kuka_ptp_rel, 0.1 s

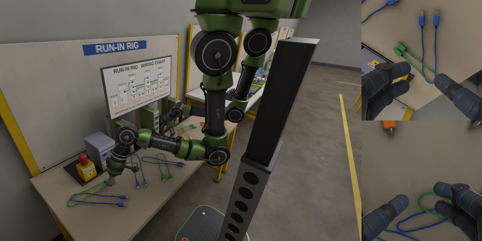R joints -21 -2 91 -8 -49 -157, 490 -53 119, -1 12 -99, -100 -7 0, 27, tips 0 -23 145, 12 21 147, -12 21 147. L joints 41 -15 125 -20 -87 -100, 348 450 248, 41 -8 -91, -41 87 -26, 26, tips 0 22 146, 12 -21 146, -12 -21 146. Torso joints 821. Base. Camera -174 727 843, 50 -71 -50, -80 -60 5

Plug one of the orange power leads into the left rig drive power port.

R: PTP_REL {A1 -0.34, A2 0.21, A3 -0.21, A4 -0.39, A5 -0.11, A6 0.44}
R: GRIP(27.0)
L: PTP_REL {A1 0.37, A2 0.32, A3 -0.45, A4 0.22, A5 0.12, A6 -0.30}
SET_base({forward 0.7, left -25.4, turn_left 0.05})
